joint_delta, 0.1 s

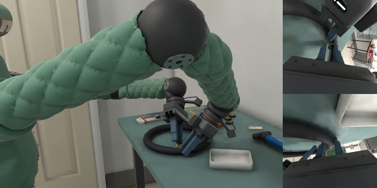R joints -59 143 44 103 145 -83 52, 656 -202 17, -62 14 -77, -22 -98 0, 24. L joints 77 27 -77 108 107 -63 -155, 649 -151 35, -27 -65 -71, -65 -42 63, 22. Torso joints 462. Camera 297 -999 426, 26 94 -24, 96 -28 -6

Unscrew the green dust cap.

R500500500500500500500476 L500500500500500500500478
